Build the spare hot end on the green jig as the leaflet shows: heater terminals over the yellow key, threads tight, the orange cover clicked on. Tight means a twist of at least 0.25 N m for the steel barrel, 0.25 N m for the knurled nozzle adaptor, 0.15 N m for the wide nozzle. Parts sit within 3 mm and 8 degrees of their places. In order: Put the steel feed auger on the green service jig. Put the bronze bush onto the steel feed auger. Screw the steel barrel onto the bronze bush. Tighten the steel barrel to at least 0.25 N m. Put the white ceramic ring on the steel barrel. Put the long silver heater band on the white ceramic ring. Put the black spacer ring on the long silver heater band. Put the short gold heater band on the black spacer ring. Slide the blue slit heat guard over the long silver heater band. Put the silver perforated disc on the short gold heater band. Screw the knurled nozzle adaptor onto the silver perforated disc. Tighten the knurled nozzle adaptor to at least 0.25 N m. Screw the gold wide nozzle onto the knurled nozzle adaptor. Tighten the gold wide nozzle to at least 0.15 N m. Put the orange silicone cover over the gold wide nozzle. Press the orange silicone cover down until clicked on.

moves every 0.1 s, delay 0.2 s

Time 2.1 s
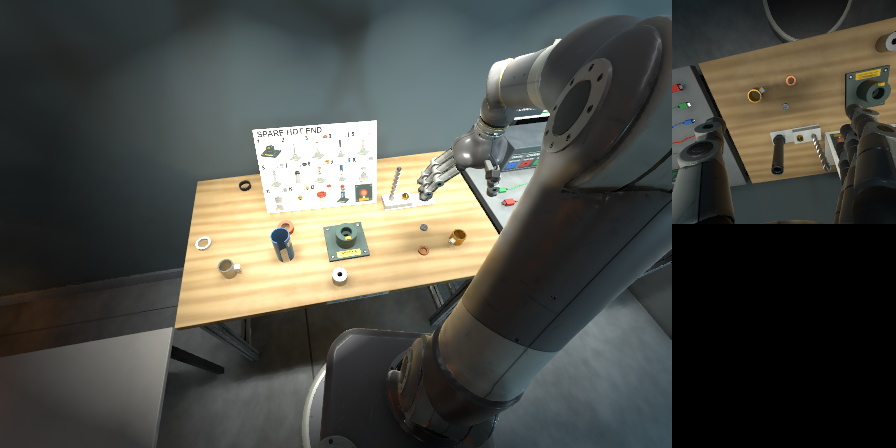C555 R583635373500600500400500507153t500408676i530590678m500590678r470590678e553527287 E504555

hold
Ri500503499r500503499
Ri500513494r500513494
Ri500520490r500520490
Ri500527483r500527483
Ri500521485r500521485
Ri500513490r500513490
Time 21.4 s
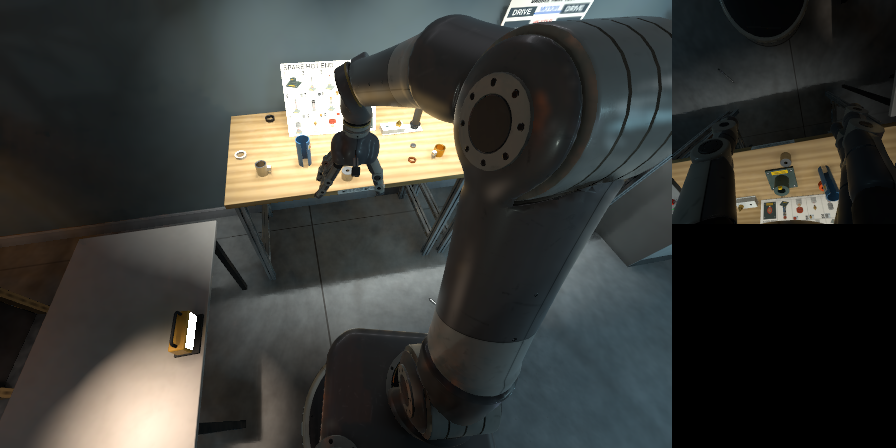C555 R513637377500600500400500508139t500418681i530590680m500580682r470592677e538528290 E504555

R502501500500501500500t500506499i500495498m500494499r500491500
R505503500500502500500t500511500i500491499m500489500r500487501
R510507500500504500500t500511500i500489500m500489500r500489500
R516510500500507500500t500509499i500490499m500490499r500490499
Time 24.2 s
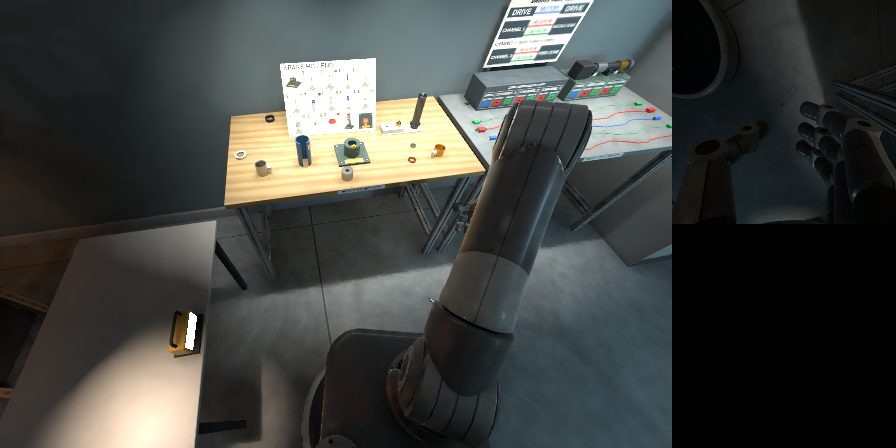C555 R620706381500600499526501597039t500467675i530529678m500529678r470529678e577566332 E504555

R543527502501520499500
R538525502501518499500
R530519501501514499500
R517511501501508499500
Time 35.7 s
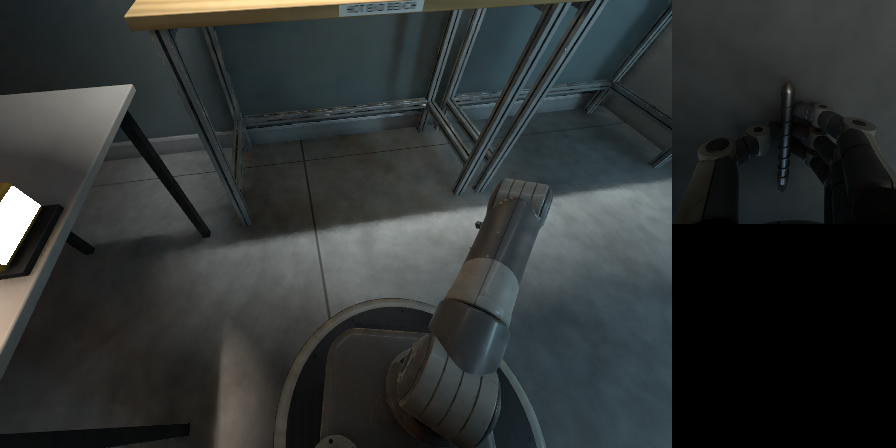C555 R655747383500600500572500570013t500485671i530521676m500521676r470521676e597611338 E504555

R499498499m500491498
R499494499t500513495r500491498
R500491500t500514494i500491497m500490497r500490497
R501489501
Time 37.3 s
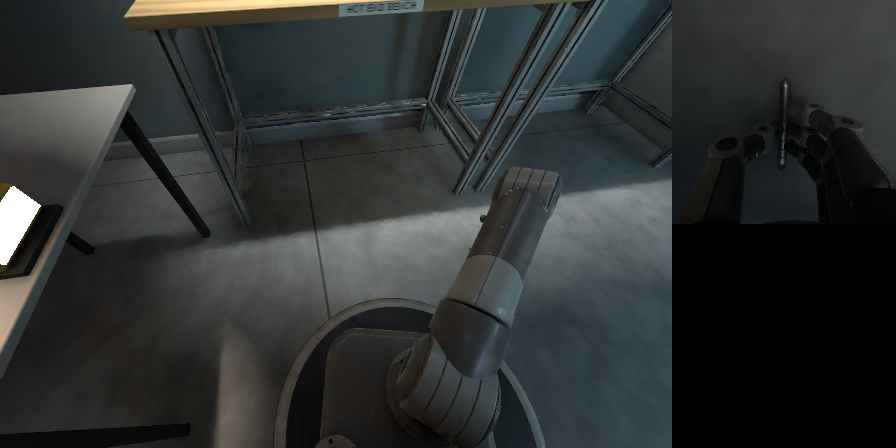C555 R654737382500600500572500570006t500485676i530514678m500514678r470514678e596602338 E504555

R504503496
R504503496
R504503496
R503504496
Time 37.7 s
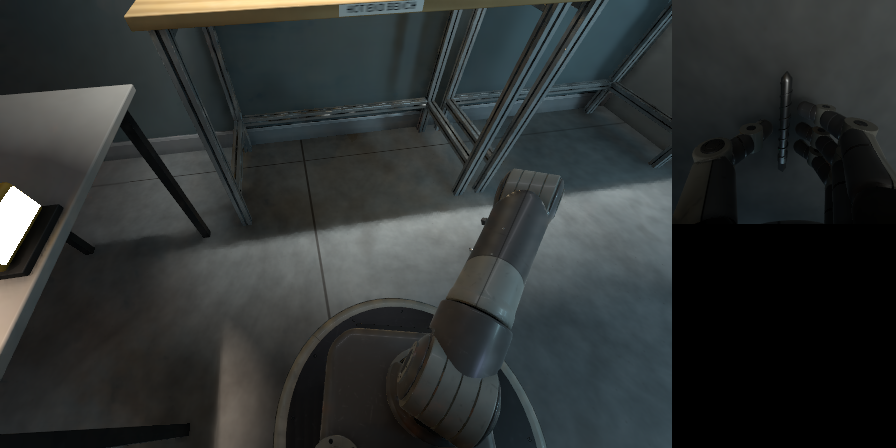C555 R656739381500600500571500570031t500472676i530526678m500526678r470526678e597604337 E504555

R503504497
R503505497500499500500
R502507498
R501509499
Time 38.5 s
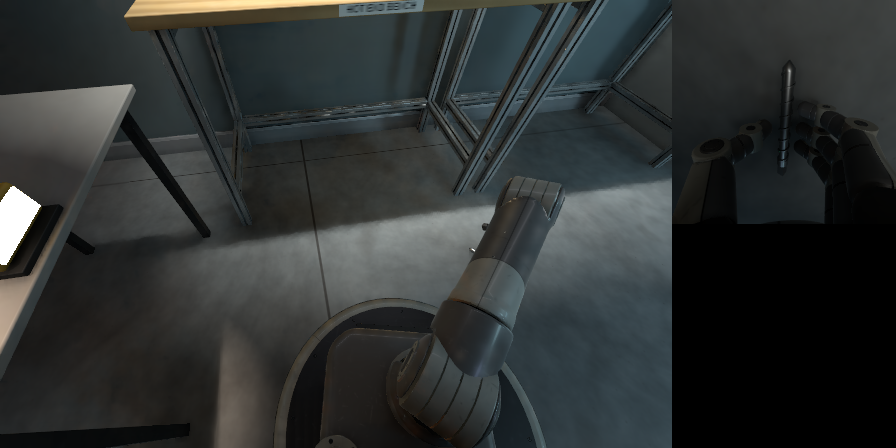C555 R658744378500600500571500571032t500472676i530526678m500526678r470526678e599608336 E504555

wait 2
Rt500501500i500498500m500498500r500498500
Rt500505500i500495500m500495500r500495500
hold
Rt500505500i500495500m500495500r500495500
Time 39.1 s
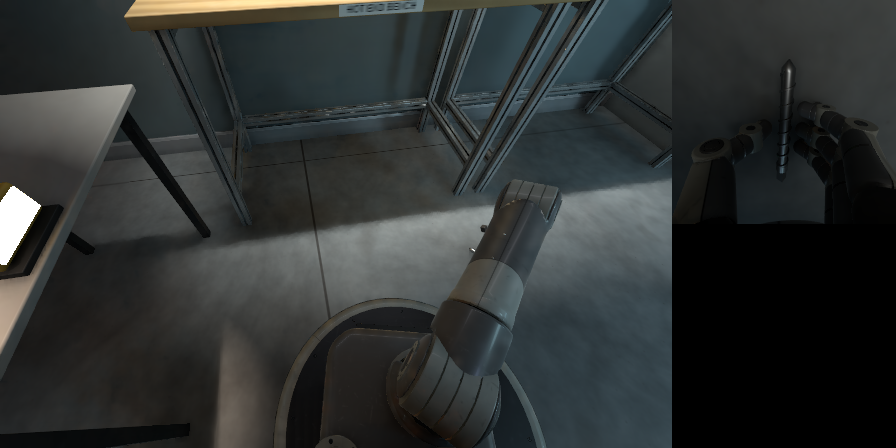C555 R658747378500600500571500571031t500472676i530526678m500526678r470526678e600610336 E504555

R500502500t500505500i500495500m500495500r500495500
Rt500506500i500495500m500495500r500495500
R500502500i500500499m500494500r500495500
Rt500506500i500502500m500495500r500495500
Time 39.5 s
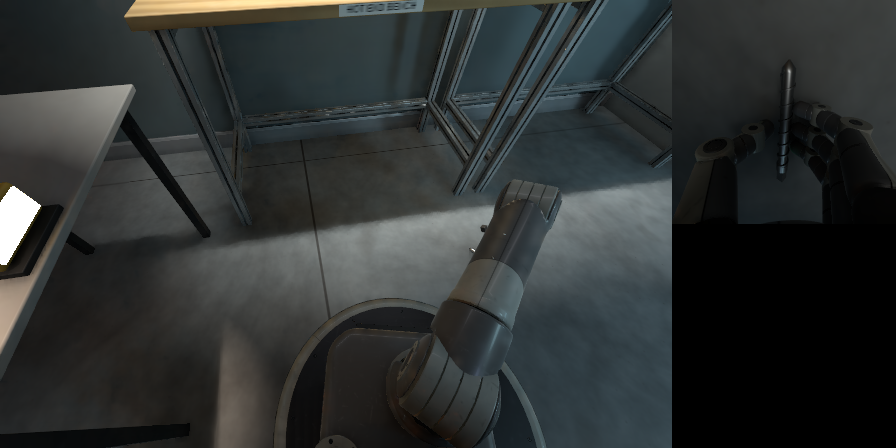C555 R658747378500600500571501571023t500474676i530520678m500520678r470520678e600610336 E504555

Rt500502499m500498500r500495500
Rt500503499r500499500
Rt500508497i500498499m500497499r500498499
Rt500512496i500495499m500495498r500497498
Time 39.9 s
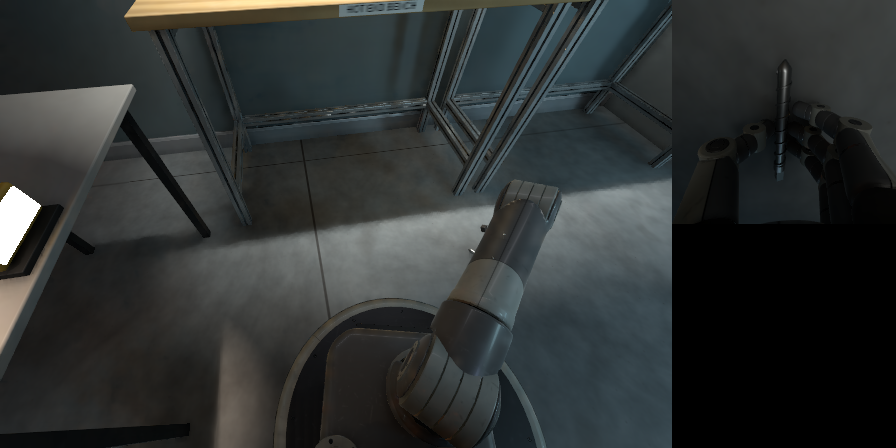C555 R658747378499600499571501571017t500475677i530520678m500515679r470515679e600610336 E504555

Rt500514495i500494498m500494497r500495497
hold
Ri500498499m500493498r500494498
hold
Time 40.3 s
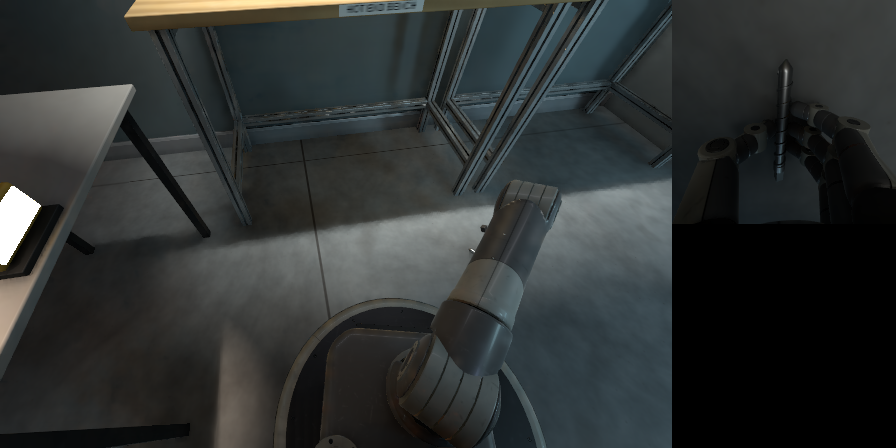C555 R658747378499600500571501571014t500478676i530516677m500515678r470515678e600610336 E504555

hold
R500500500
R500498500
R501497500
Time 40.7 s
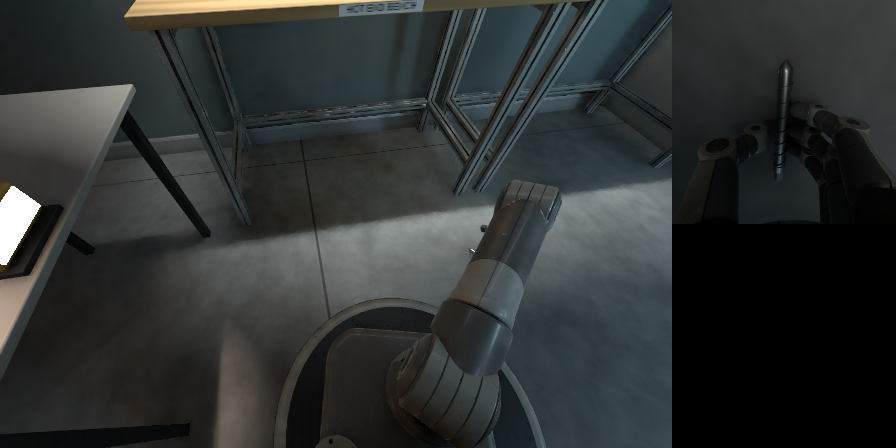C555 R658747378499600500571501571014t500478676i530516677m500515678r470515678e600610336 E504555

R501495501
R500493500
R500492500
R500492500t500504499r500497499
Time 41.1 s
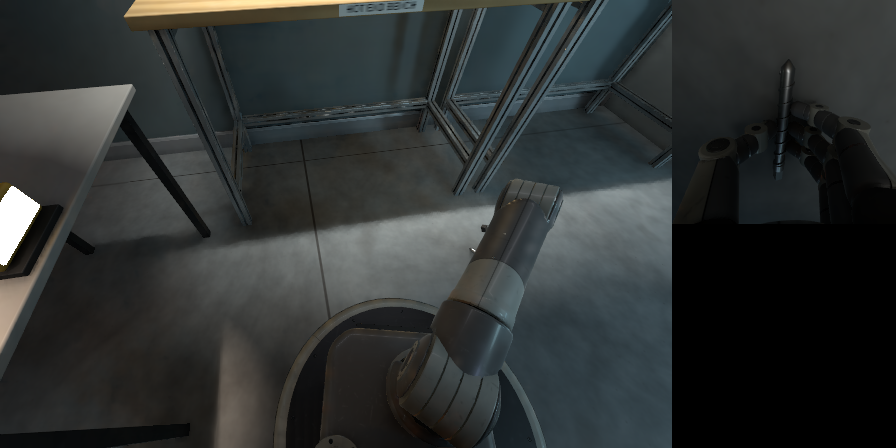C555 R658746378500600500571500571014t500479676i530517677m500516679r470514678e600609336 E504555

R500492500t500498501i500501501m500501500r500501501
Rt500498502i500500501m500501501r500501501
Rt500500501m500500501
Rt500500502i500497501m500498501r500497501
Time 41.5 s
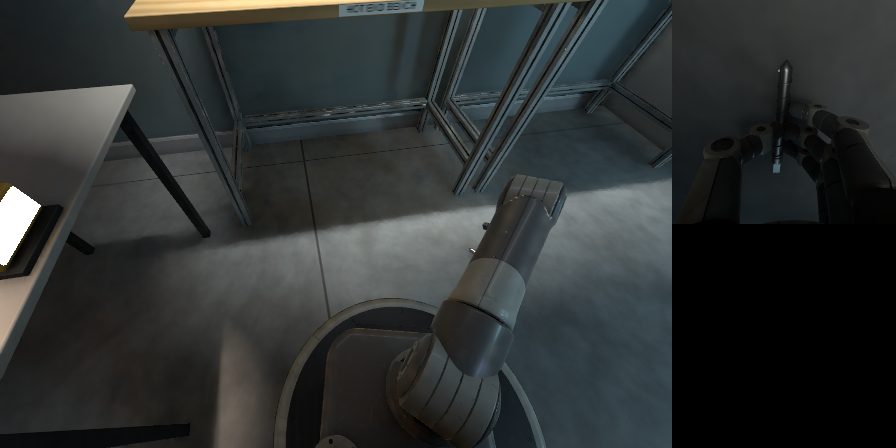C555 R658742378500600500571500571000t500487673i530515677m500510677r470510676e599606336 E504555

Rt500501502i500497501m500496501
Rt500502501i500496500r500496500
Rt500493501i500505500m500510500r500510500
R500500500500501500500t500487500i500512500m500517499r500517500
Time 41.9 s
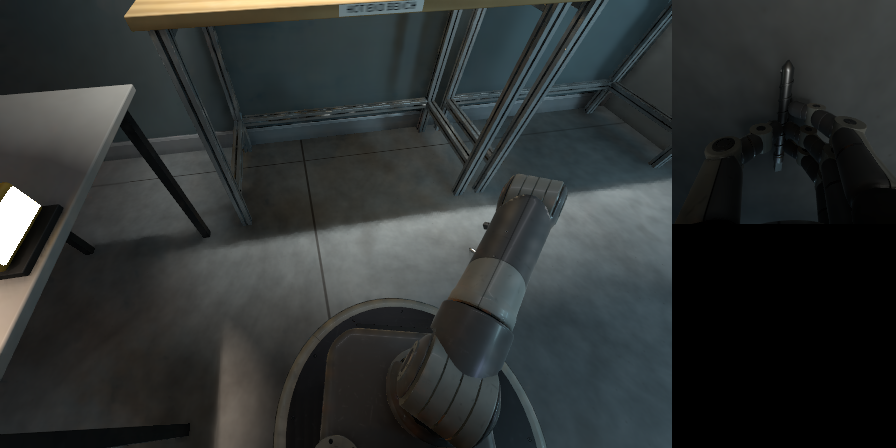C555 R658742378500600500571500571000t500486675i530514678m500509678r470509678e599606336 E504555

R500500499500502500500
R499500499500502500500
R499500499500502500500
R500501500500502500500
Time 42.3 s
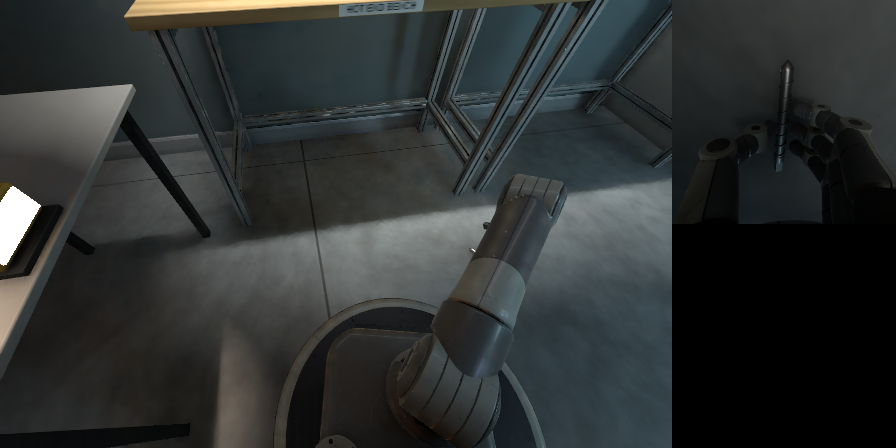C555 R658742378500600500571500570018t500478676i530520678m500519678r470519678e599606336 E504555

R500502500500502500500
R500505500
R500507500
R500507499
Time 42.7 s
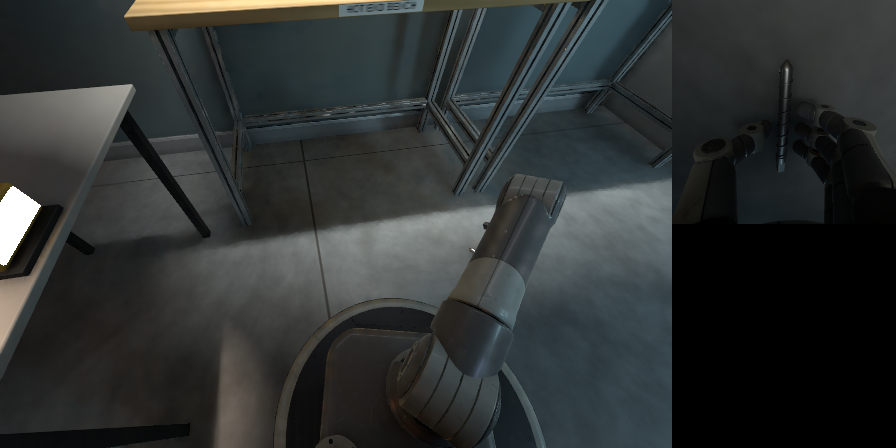C555 R658742378500600500573500568028t500473676i530524678m500525678r470525678e599606336 E504555

R500506500
R500506500
R500505500
hold
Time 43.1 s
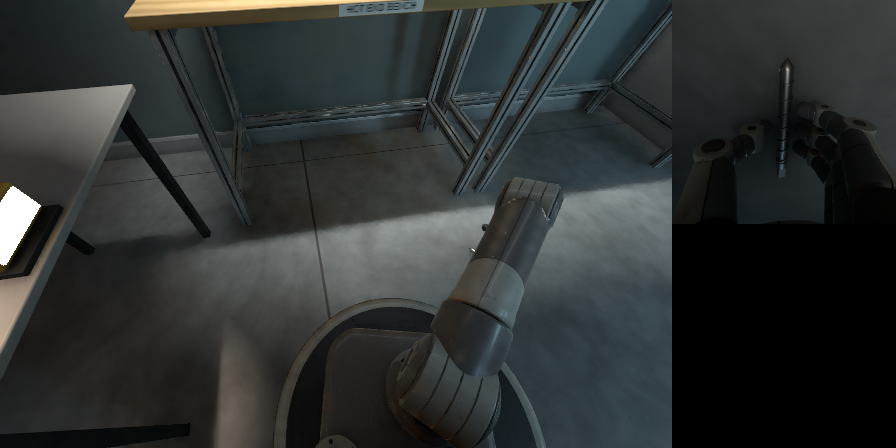C555 R658746378500600500574500567028t500473676i530524678m500525678r470525678e599609336 E504555

hold
Rt500505500i500495500m500496500r500496500
hold
Ri500495500r500495500
Rt500505500i500495500m500496500r500495500
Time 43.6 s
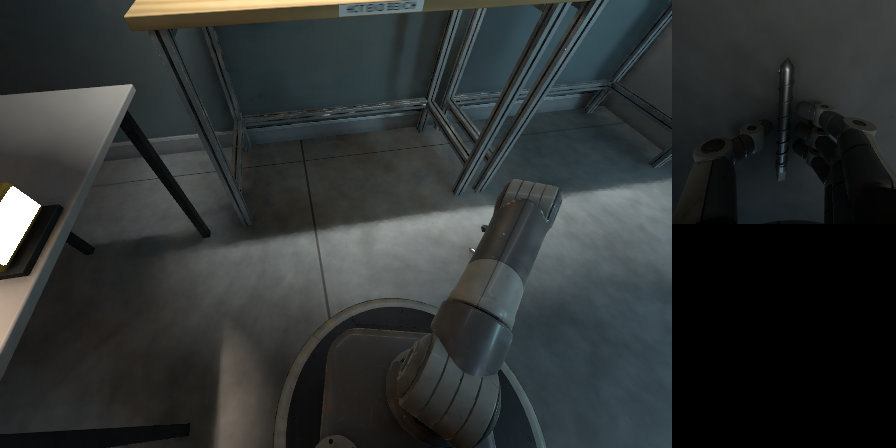C555 R658747378500600500574500567028t500473676i530524678m500524678r470524678e600610336 E504555

Rt500505500i500495500m500496500r500495500
Rt500505500i500499500m500496500r500495500
Rt500503500i500501500m500496501r500495500
Rt500501500m500496501r500501500
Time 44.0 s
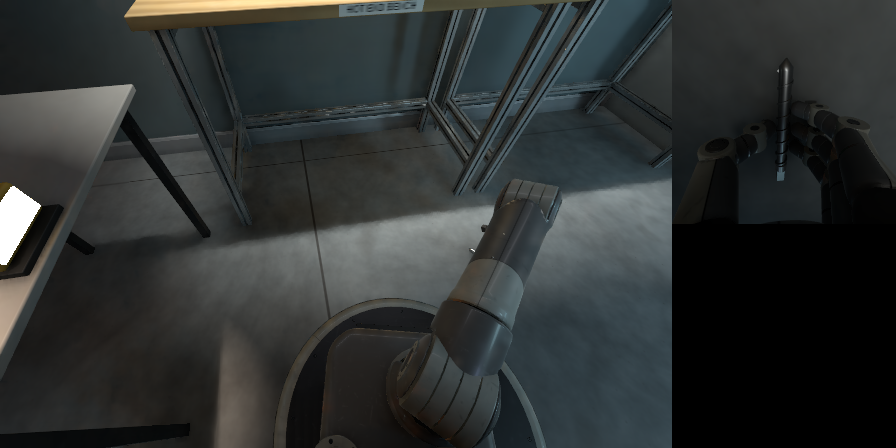C555 R658747378499600500574501567019t500477676i530517678m500519678r470518678e600610337 E504555

Rt500503499i500499500m500499500r500499500
Rt500512496i500494498m500497498r500495498
Rt500519492i500490496m500493496r500490496
Rt500523490i500489496m500489495r500488495
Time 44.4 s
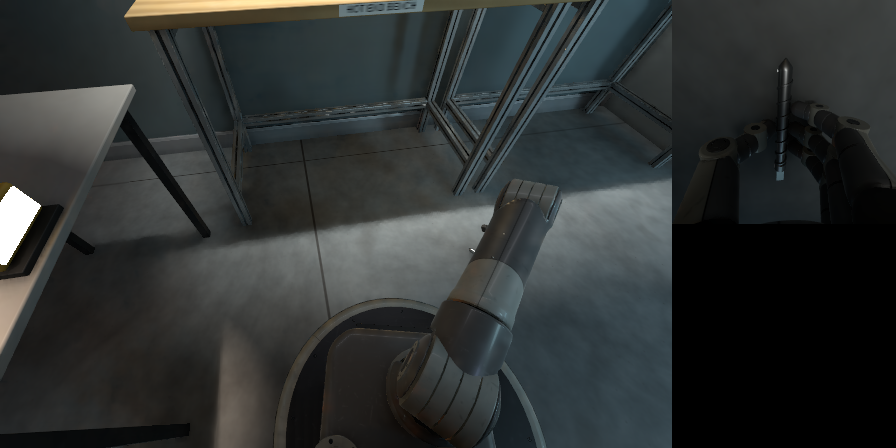C555 R658747378499600500574501567016t500477677i530518678m500517679r470517678e600610337 E504555

Rm500490496
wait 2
R500500500
R500498500
R500497501
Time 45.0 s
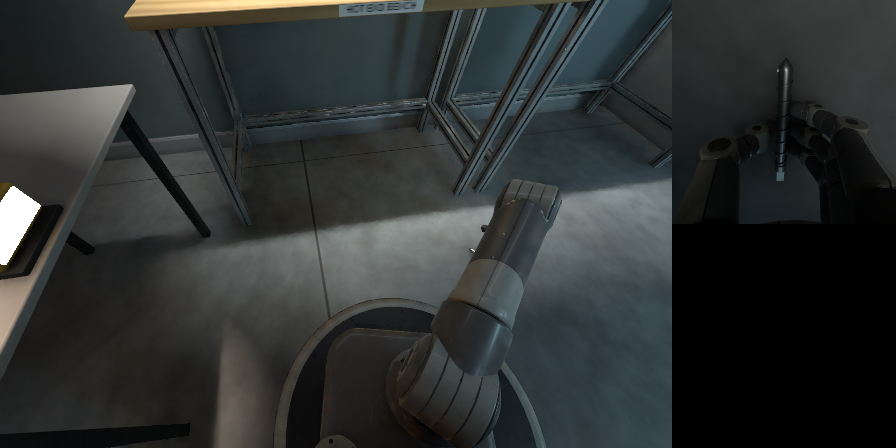C555 R658747378499600500574501567013t500479676i530516677m500516677r470516678e600610336 E504555

R501496501
R501495500
R500494500
R500494500
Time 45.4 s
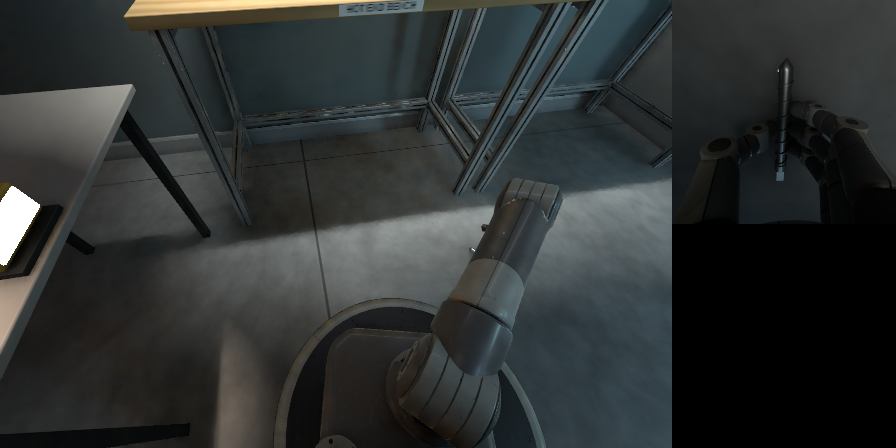C555 R658746378500600500574500567013t500480676i530516678m500516678r470516678e599609336 E504555

R500492500
R500492500
R500492501
hold
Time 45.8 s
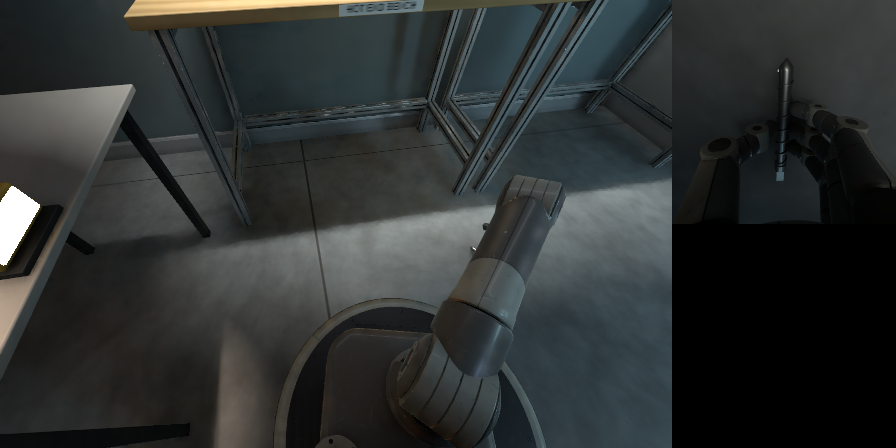C555 R658743378500600500574500567013t500480676i530516678m500516678r470516678e599607336 E504555

R500498500
hold
hold
R500492500
R500485500
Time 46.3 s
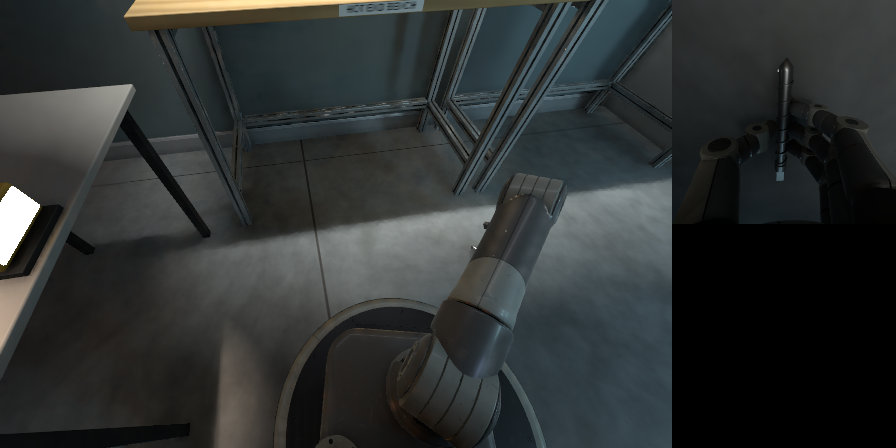C555 R658742378500600500574500567013t500480676i530516678m500516678r470516678e599605336 E504555

R500481501
R499481500
R499481500
R497481501
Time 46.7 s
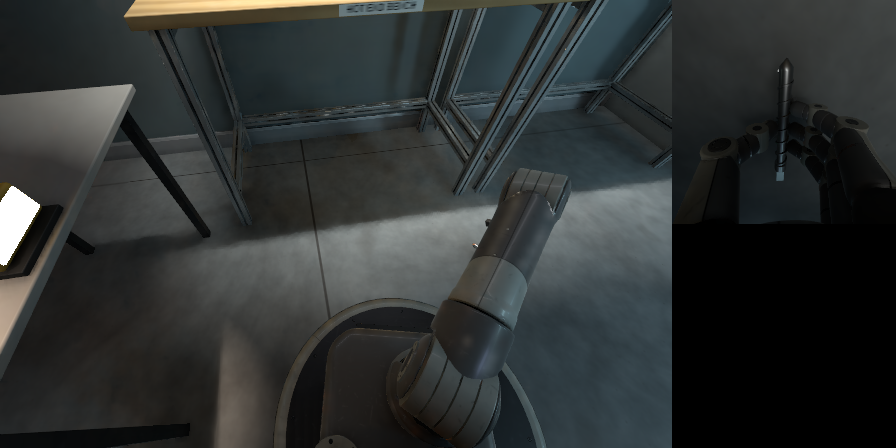C555 R658737378500600500574500567013t500480676i530516678m500516678r470516678e598601336 E504555

R494482501501500501500
R492480502502501502500
R487476503505503505500
R480473505509504508500
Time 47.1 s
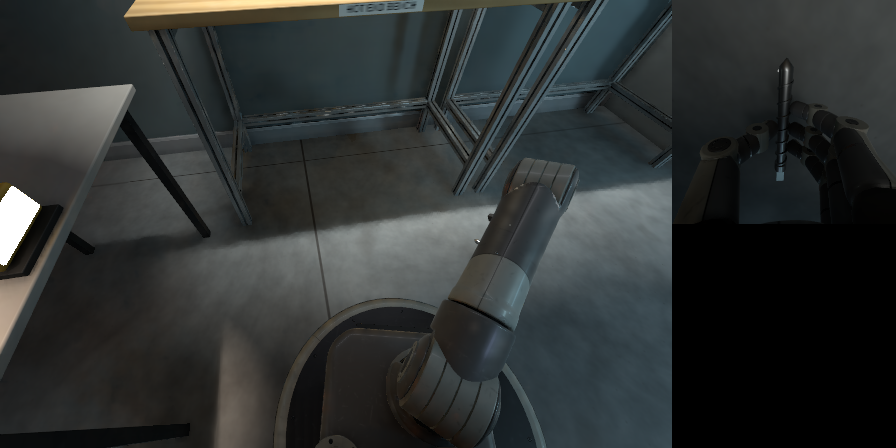C555 R656729378499600501574500567013t500480676i530516678m500516678r470516678e596594335 E504555

R476473506511505509500
R473475506511505510500
R473476506511504509500
R473476506511504509500
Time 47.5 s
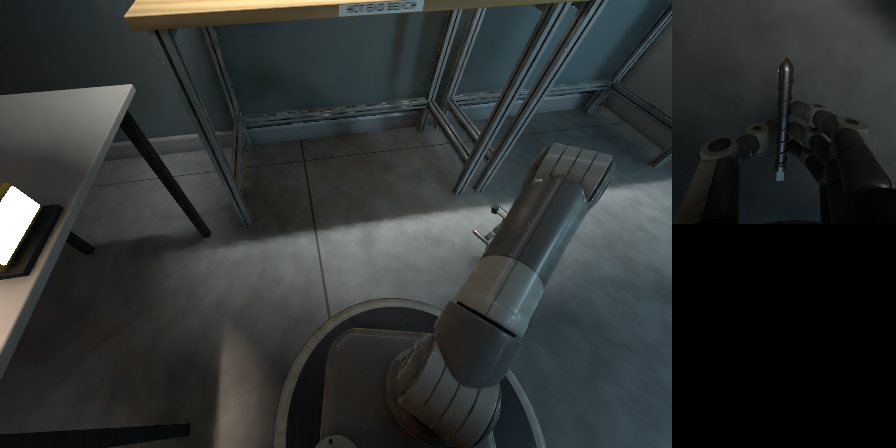C555 R648718380490599513578499563013t500480676i530516678m500516678r470516678e598581329 E504555

R473475506511505509500
R473476506511505509500
R473476506512504508500
R472476506512504508500
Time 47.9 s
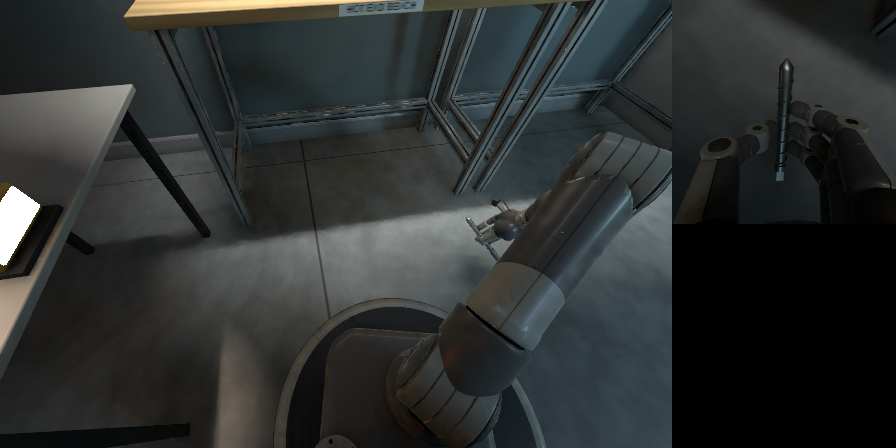C555 R637709383480594529581499558013t500480676i530516678m500516678r470516678e601570318 E504555

R473476506512505508500
R472477506512505508500
R472477506512504508500e508490476
R472478506513504507500e508492477
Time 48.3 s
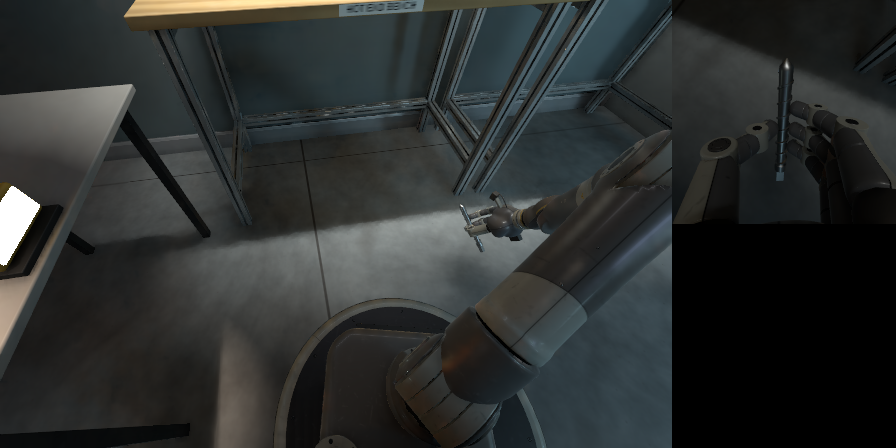C555 R623697387472583549586499551013t500480676i530516678m500516678r470516678e604561306 E504555

R471479506513504507500e511495476
R471479507513504507500
R470479507513505507500
R469481507513505507500t500520492i500489496m500489496
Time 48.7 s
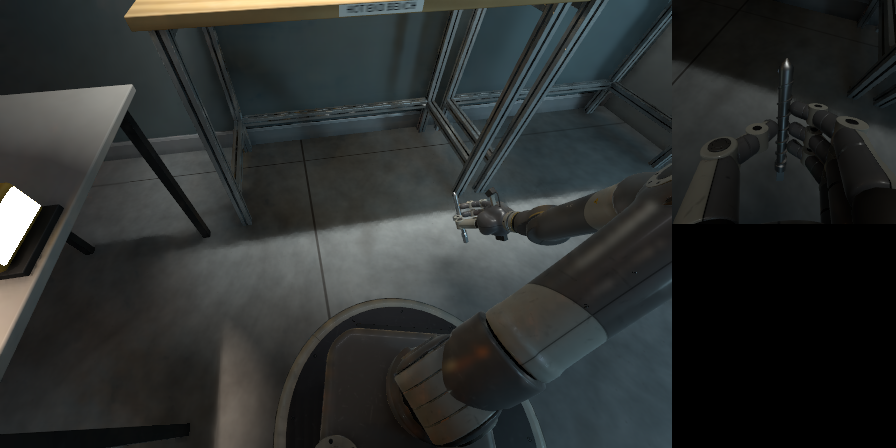C555 R612688389468571563589499546013t500480676i530516678m500516678r470516678e608557296 E504555

R469481507513504506500
R468482508513504505500
R467482508511505504500
R465482509508505504500
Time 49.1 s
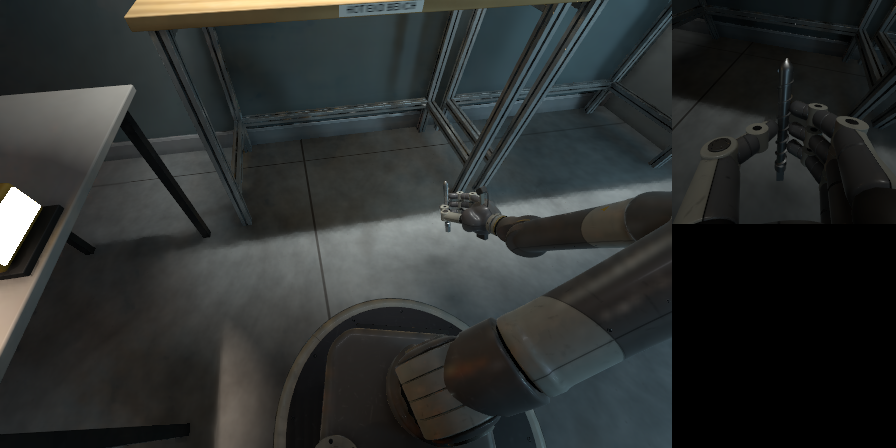C555 R596678394468552579592500538013t500480676i530516678m500516678r470516678e612558288 E504555

R464481509507504503500
R462482510507504502500
R462483510507504502500e489499516
R462484510507504502500e491501517
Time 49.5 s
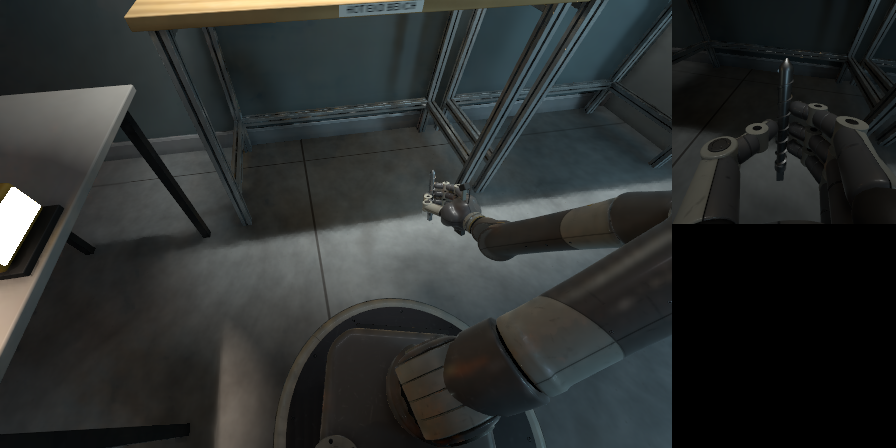C555 R581670398471539588595500531013t500480676i530516678m500516678r470516678e610557290 E504555

R463485510507505502500e489502521
R462485510507505502500e488505523
R461486510507504502500e487507525
R461486510508504502500e485507528
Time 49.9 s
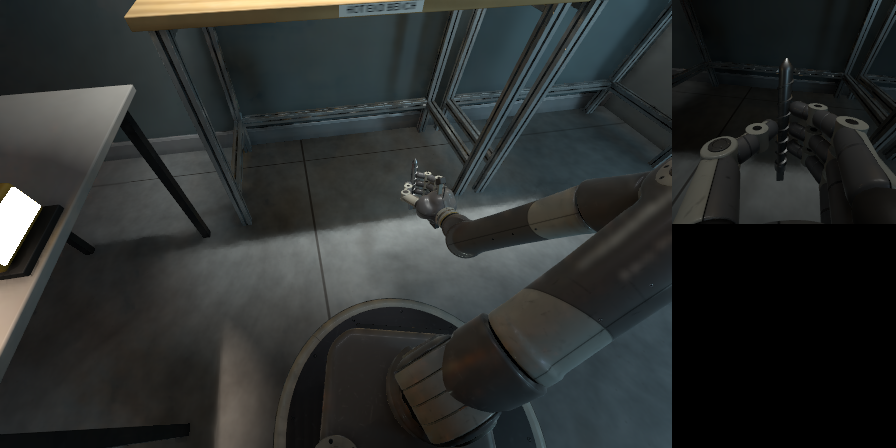C555 R564663402477529593597500524013t500480676i530516678m500516678r470516678e605556298 E504555

R461486510508504501500e484509530
R461487510507505501500e483510530
R461487511507505501500e481511530
R461487511507504501500e478512530
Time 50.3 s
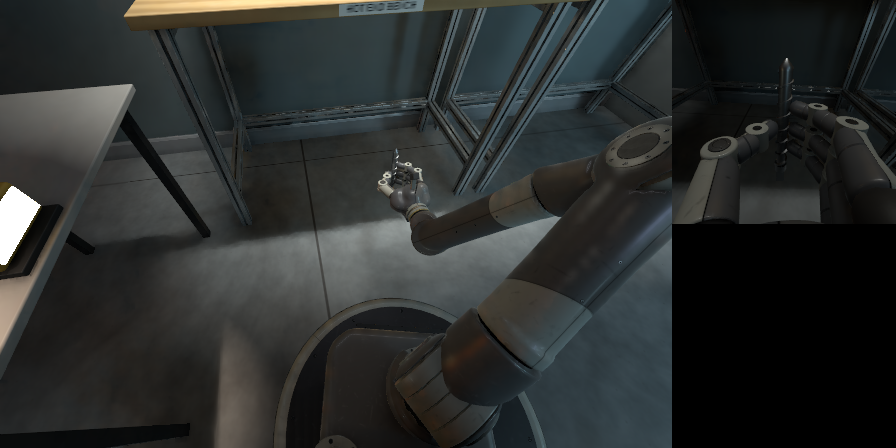C555 R547656407483517597598499518013t500480676i530516678m500516678r470516678e598558310 E504555

R461486510507504501500e475512530
R462487510507504501500e473512529
R466489509506504501500e473511525
R471492507505503501500e476509520
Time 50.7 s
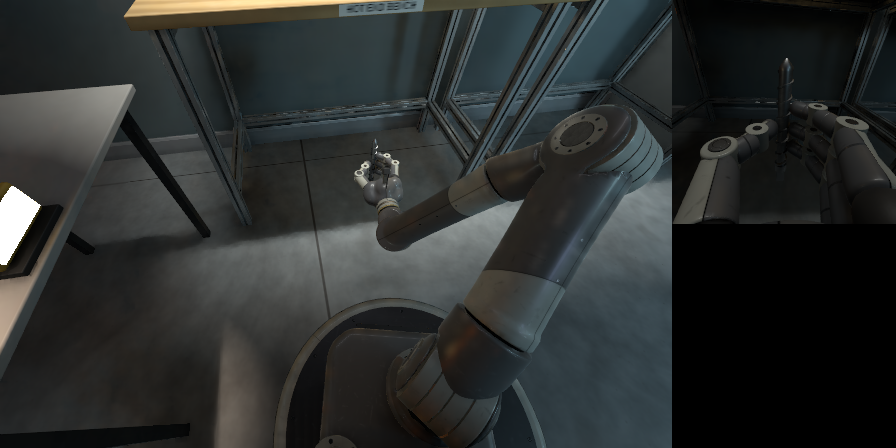C555 R529650412490507599599499511013t500480676i530516678m500516678r470516678e589563323 E504555

R477495504e482506514
R484498502e489504508
R491499501
R497499500
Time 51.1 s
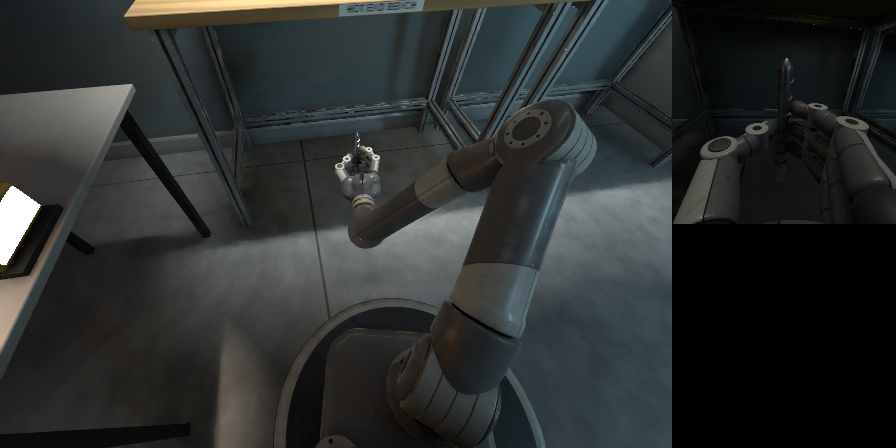C555 R517647415494500600600500506013t500480676i530516678m500516678r470516678e578567332 E504555

hold
hold
hold
R500497500
R500495500e500495500
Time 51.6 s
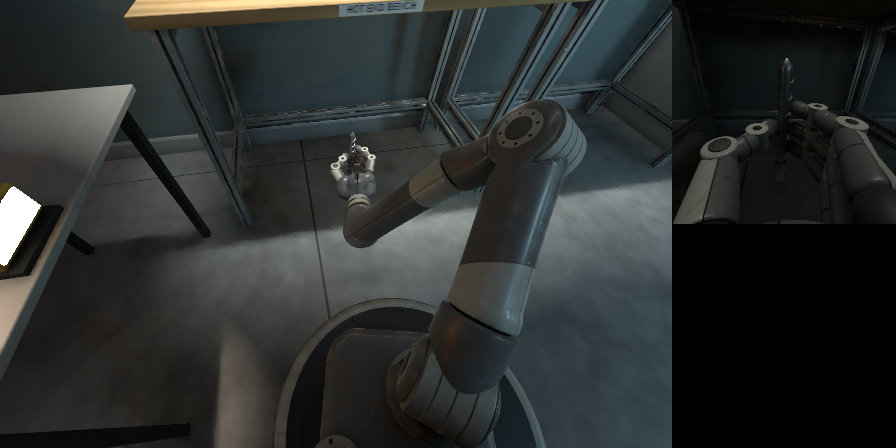C555 R514647415494500600600500506013t500480676i530516678m500516678r470516678e577568333 E504555

R500492500e500492501
R500488500e500489501
R500485500e500486500
R500482500e500483500
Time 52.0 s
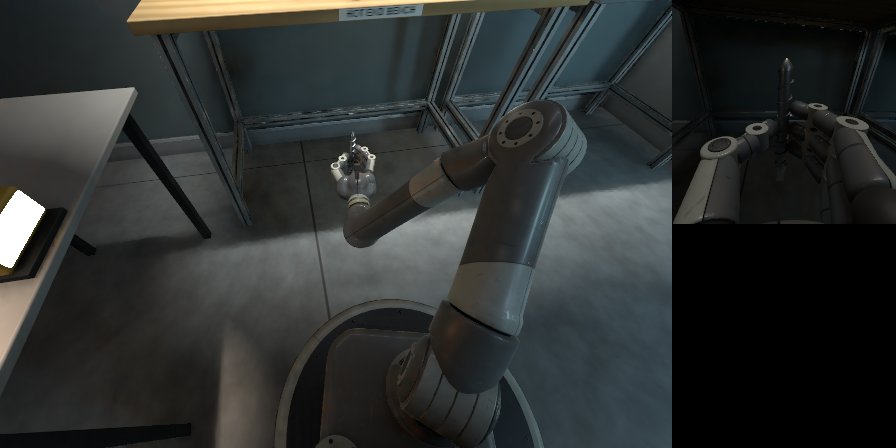C555 R514647415494500600600500506013t500480676i530516678m500516678r470516678e577568333 E504555

R500480499e500481500
R500477499e499478499
R500475500e499476497
R500475500e500476497
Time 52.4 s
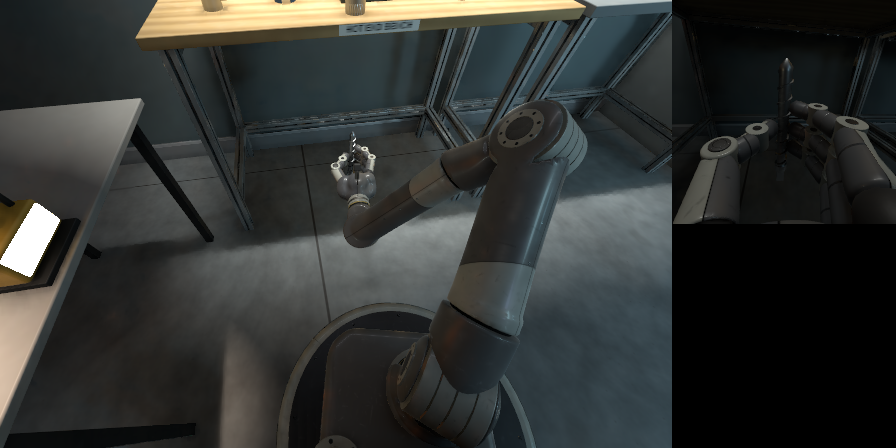C555 R514646415494500600600500506013t500480676i530516678m500516678r470516678e577569333 E504555

R500477500e500478499
R500478500e500479500
R500479500e500480500
R500479500e500480500
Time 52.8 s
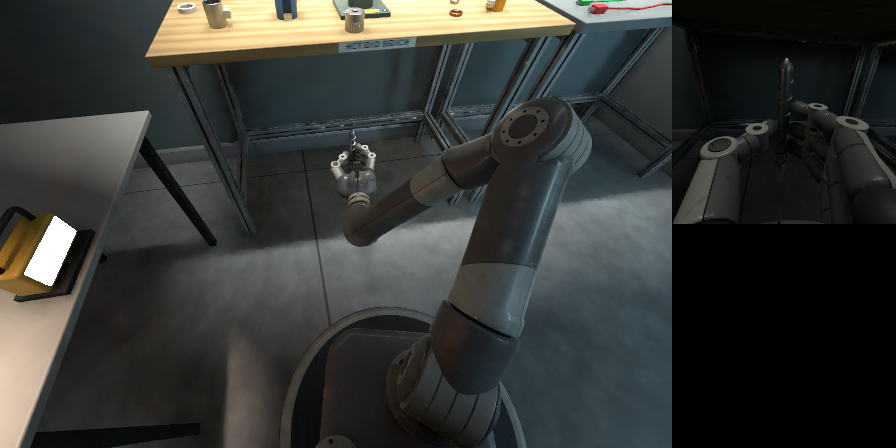C555 R514645415494500600600500506013t500480676i530516678m500516678r470516678e577567332 E504555

R500479500e500480500
R500480500e499481501
R500480500e499480500
R500480500e500480500
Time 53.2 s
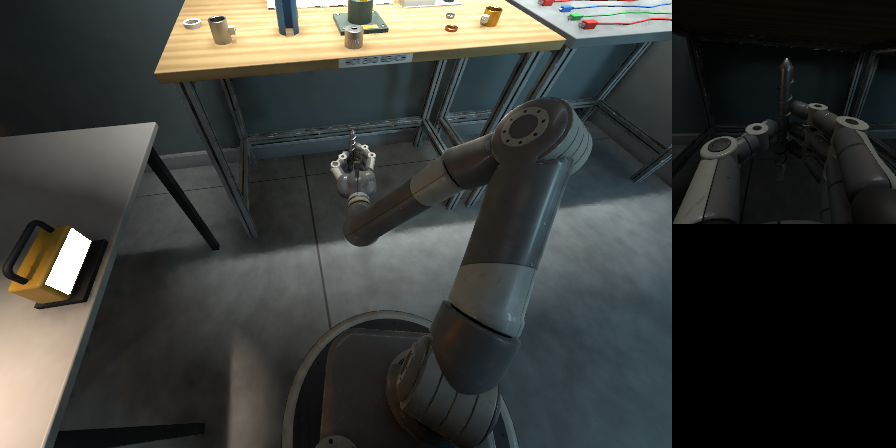C555 R514645415494500600600500506013t500480676i530516678m500516678r470516678e577566332 E504555

R500478500e500480500
R500479500e500480501
R500479500e500479500
R500479500e500480500
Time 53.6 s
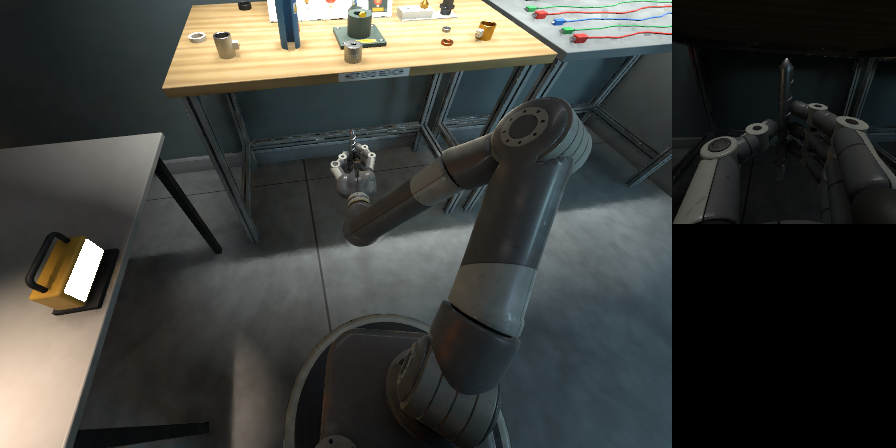C555 R514645415494500600600500506013t500480676i530516678m500516678r470516678e577567332 E504555

R500478500e500479499
R500480500e499481500
R500481499e499482501
R500479500e500480500
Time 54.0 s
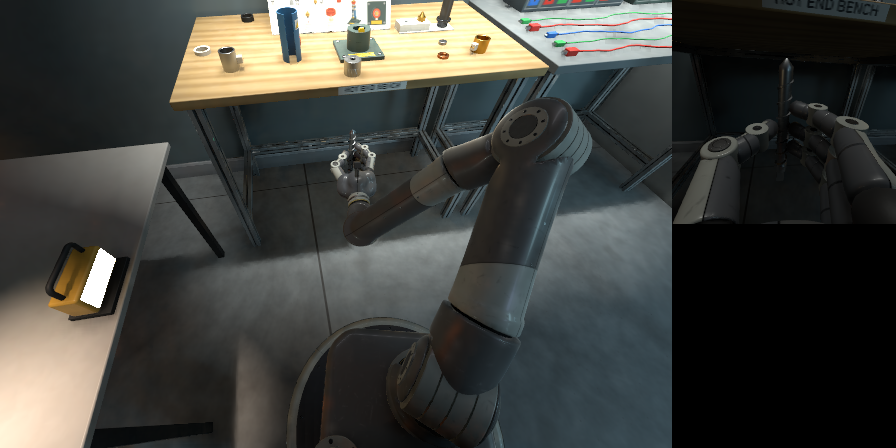C555 R514644415494500600600500506013t500480676i530516678m500516678r470516678e577567332 E504555

R500479500e500479500
R501478500e500479500
R500477500e500478500
R500477500e499478500
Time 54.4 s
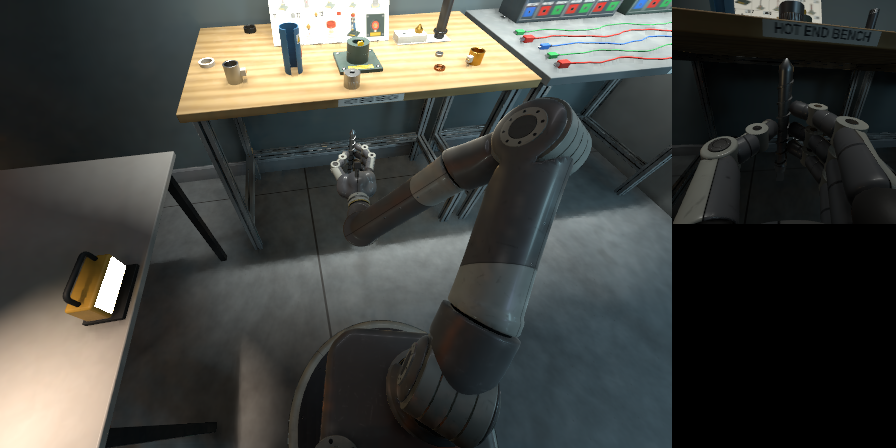C555 R514645415494500600600500506013t500480676i530516678m500516678r470516678e577567332 E504555

R500480500t500519492m500488495r500489496e499480501
R500480500e500480500
R500478500e500480499
R500479499e500480500
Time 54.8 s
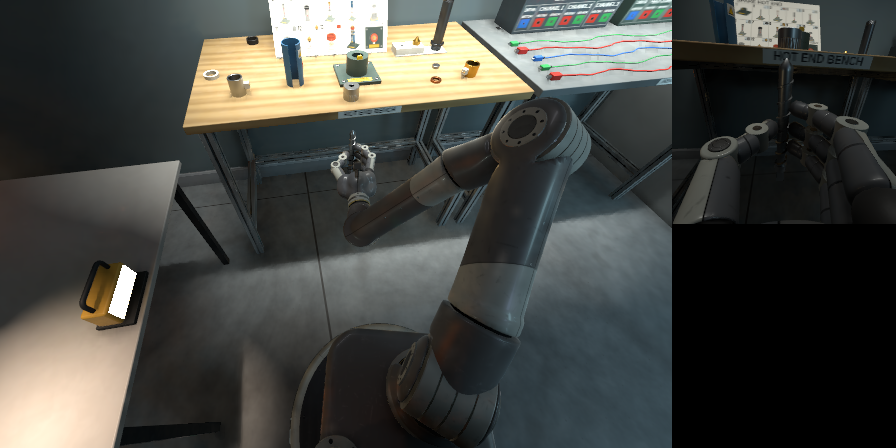C555 R514645415494500600600500506013t500480676i530516678m500516677r470516678e577567332 E504555

R500479499e500480500
R500479500e500480500
R500480500e499481501
R500480500e499481501
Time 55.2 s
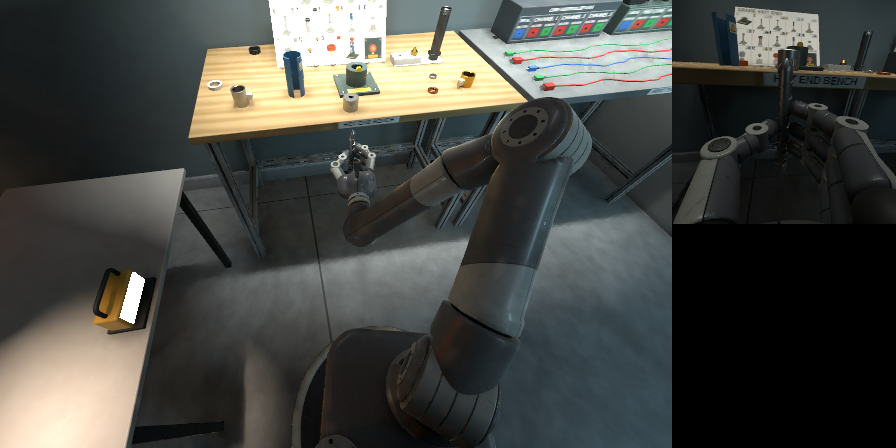C555 R514645415494500600600500506013t500480676i530516678m500516677r470516678e577567332 E504555

R500478500e500479500
R500478500e500478500
R500478500e500479500
R500478500e500479500
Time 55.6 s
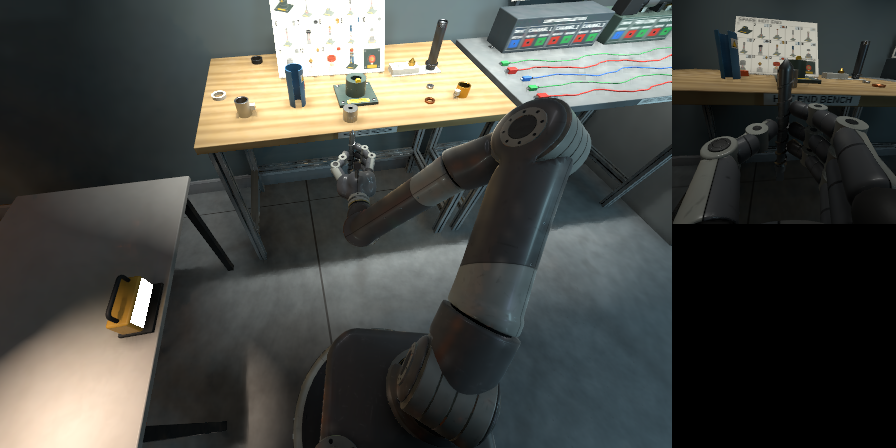C555 R514645415494500600600500506013t500480676i530516678m500516677r470516678e577566332 E504555

R500479500e499480501
R500482500e499482502
R500486499e499485503
R500488499e500489502
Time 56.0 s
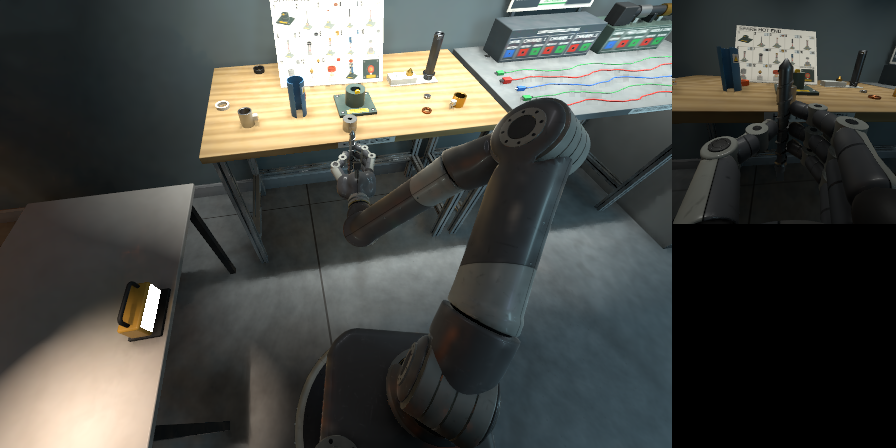C555 R514645415494500600600500506013t500480676i530516678m500516677r470516678e577568332 E504555

R500491500e500493501
R501494500
R500497500
hold
